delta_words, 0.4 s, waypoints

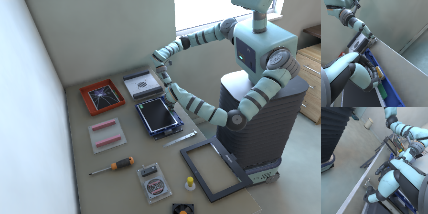R -15 771 1080, 2 100 -5, 38 -5 -92, 23, tips 14 15 90, 14 64 92, 5 36 62. L -11 769 907, 0 100 0, 37 0 -93, 0, tips 15 -33 89, 16 -42 89, 5 -36 57. Base. Camera 797, -5 64 77, 100 8 0

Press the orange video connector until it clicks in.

R near 1 tipaway 0 close 1t500500501i500500500m500500501 L down 2 near 2 tipaway 0t500500501i500498501m500500498 B500500500
